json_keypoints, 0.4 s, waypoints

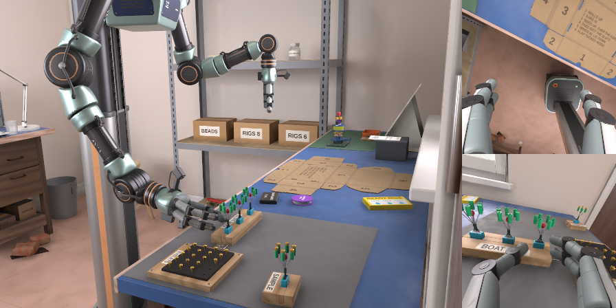R 281 -435 44, 90 -39 -22, -34 -91 23, 34, tips 0 -26 145, 12 25 147, -12 25 147. L 420 313 209, 0 0 -100, 0 -100 0, 126, tips 0 75 145, 12 -74 147, -12 -74 147. Base. Camera 383 -1301 389, -7 97 -22, 100 6 -3
{"right": {"points": [173.7, -389.1, 70.1, 290.4, -410.9, 37.9, 272.3, -459.9, 50.0], "thumb": [0.0, -25.7, 145.0], "index": [11.5, 24.7, 146.7], "middle": [-11.5, 25.4, 146.9]}, "left": {"points": [420.2, 312.8, 328.7, 419.9, 239.7, 208.7, 419.9, 385.8, 208.7], "thumb": [0.0, 75.1, 145.4], "index": [11.5, -74.1, 146.5], "middle": [-11.5, -74.1, 146.5]}, "base": [0.0, 0.0, 0.000]}

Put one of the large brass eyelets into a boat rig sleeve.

{"right": {"points": [157.9, -414.2, 97.6, 268.6, -429.3, 50.2, 262.9, -463.0, 61.2], "thumb": [0.0, -13.7, 143.3], "index": [11.5, 12.9, 144.9], "middle": [-11.5, 12.9, 145.1]}, "left": {"points": [419.7, 312.9, 328.8, 419.6, 239.8, 208.9, 419.6, 385.9, 208.8]}, "base": [0.0, 0.1, 0.000]}
